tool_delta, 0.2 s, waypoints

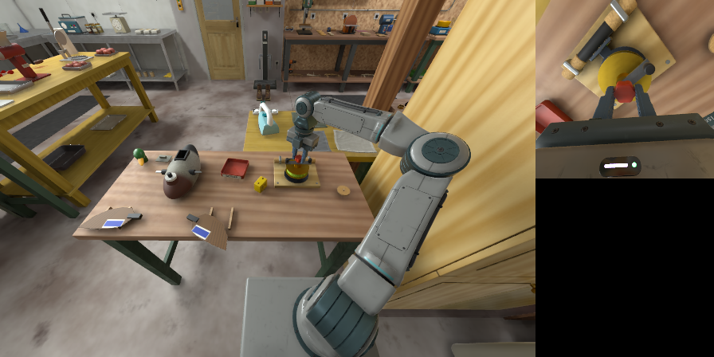R 130 480 566, -1 100 0, 78 0 -62, 31. Camera 600, 0 73 68, 100 0 0

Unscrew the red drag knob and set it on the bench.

R502503498500501440490
